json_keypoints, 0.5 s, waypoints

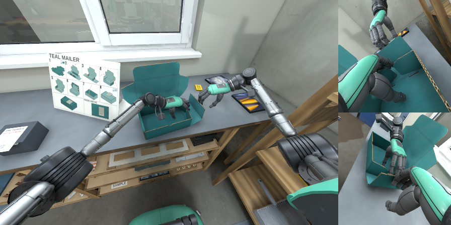R 560 -317 864, 6 24 -97, 26 93 25, 41, tips 15 18 124, 21 74 125, 4 76 125, -12 76 121, -27 78 109. L 567 -179 815, 10 -38 -92, -21 90 -40, 77, tips 15 -6 126, 21 -97 127, 4 -99 126, -13 -98 122, -28 -101 104. Base. Head -12 36. Camera 156 -18 1261, 68 -16 -71, -20 -98 3
{"right": {"points": [553.2, -346.0, 980.7, 551.9, -345.7, 856.8, 567.9, -288.3, 872.1], "thumb": [15.1, 18.2, 124.2], "index": [21.1, 73.6, 125.0], "middle": [3.7, 75.6, 125.2], "ring": [-12.4, 76.3, 121.4], "little": [-27.3, 77.6, 109.2]}, "left": {"points": [554.7, -133.4, 925.7, 556.6, -136.1, 796.3, 576.5, -222.7, 834.6], "thumb": [14.6, -6.2, 126.2], "index": [20.7, -96.6, 126.9], "middle": [4.0, -99.3, 125.7], "ring": [-12.5, -98.2, 122.1], "little": [-28.1, -100.9, 103.8]}, "base": [0.0, 0.0, 0.000], "head": [-0.202, 0.634]}

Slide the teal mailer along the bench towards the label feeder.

{"right": {"points": [554.9, -338.3, 987.0, 553.8, -337.2, 863.0, 567.1, -277.9, 879.3], "thumb": [15.2, 17.8, 124.2], "index": [22.0, 76.1, 126.1], "middle": [3.7, 74.9, 125.4], "ring": [-12.5, 76.1, 121.4], "little": [-27.2, 77.5, 109.2]}, "left": {"points": [555.6, -140.9, 953.5, 556.0, -138.6, 821.9, 578.3, -235.3, 864.7], "thumb": [14.7, 6.6, 124.0], "index": [20.7, -99.5, 125.8], "middle": [4.0, -100.7, 126.0], "ring": [-12.5, -100.2, 122.1], "little": [-28.0, -100.5, 104.3]}}
